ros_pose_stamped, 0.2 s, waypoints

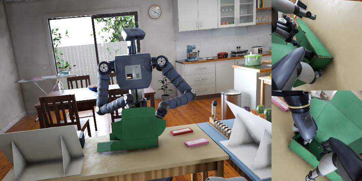R 422 16 82, 8 3 -100, 95 31 8, 66, tips 15 -8 124, 15 101 125, 6 46 85, -10 40 66, -21 39 59. L 471 118 23, 31 11 -95, -10 99 8, 12, tips 16 -33 123, 23 -61 124, 6 -59 122, -11 -47 61, -22 -42 51. Base. Camera 1851 112 659, -98 -6 -21, -4 99 -9
right_pose: {position: {x: 0.4219, y: 0.0160, z: 0.0825}, orientation: {x: 0.588, y: 0.808, z: 0.034, w: 0.025}}
right_gripper: {position: 0.0660}
right_thumb: {thumb_x: 0.0151, thumb_y: -0.0076, thumb_z: 0.1244}
right_index: {index_x: 0.0150, index_y: 0.1011, index_z: 0.1252}
right_middle: {middle_x: 0.0059, middle_y: 0.0458, middle_z: 0.0851}
right_ring: {ring_x: -0.0096, ring_y: 0.0399, ring_z: 0.0663}
right_little: {little_x: -0.0212, little_y: 0.0387, little_z: 0.0595}
left_pose: {position: {x: 0.4709, y: 0.1184, z: 0.0233}, orientation: {x: -0.043, y: 0.985, z: 0.048, w: 0.158}}
left_gripper: {position: 0.0119}
left_thumb: {thumb_x: 0.0162, thumb_y: -0.0332, thumb_z: 0.1227}
left_index: {index_x: 0.0227, index_y: -0.0613, index_z: 0.1237}
left_middle: {middle_x: 0.0055, middle_y: -0.0590, middle_z: 0.1222}
left_ring: {ring_x: -0.0106, ring_y: -0.0471, ring_z: 0.0608}
left_little: {little_x: -0.0217, little_y: -0.0418, little_z: 0.0508}
base: {forward: 0.0000, left: 0.0000, turn_left: 0.000}

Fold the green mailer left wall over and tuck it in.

right_pose: {position: {x: 0.4295, y: 0.0108, z: 0.0966}, orientation: {x: 0.533, y: 0.843, z: 0.064, w: 0.038}}
right_gripper: {position: 0.0658}
right_thumb: {thumb_x: 0.0154, thumb_y: -0.0069, thumb_z: 0.1246}
right_index: {index_x: 0.0150, index_y: 0.1014, index_z: 0.1253}
right_middle: {middle_x: 0.0059, middle_y: 0.0446, middle_z: 0.0755}
right_ring: {ring_x: -0.0096, ring_y: 0.0400, ring_z: 0.0665}
right_little: {little_x: -0.0210, little_y: 0.0388, little_z: 0.0591}
left_pose: {position: {x: 0.4704, y: 0.1181, z: 0.0204}, orientation: {x: -0.044, y: 0.986, z: 0.043, w: 0.154}}
left_gripper: {position: 0.0001}
left_thumb: {thumb_x: 0.0191, thumb_y: -0.0580, thumb_z: 0.1124}
left_index: {index_x: 0.0218, index_y: -0.0533, index_z: 0.1209}
left_middle: {middle_x: 0.0059, middle_y: -0.0538, middle_z: 0.1203}
left_ring: {ring_x: -0.0106, ring_y: -0.0451, ring_z: 0.0598}
left_little: {little_x: -0.0214, little_y: -0.0410, little_z: 0.0515}
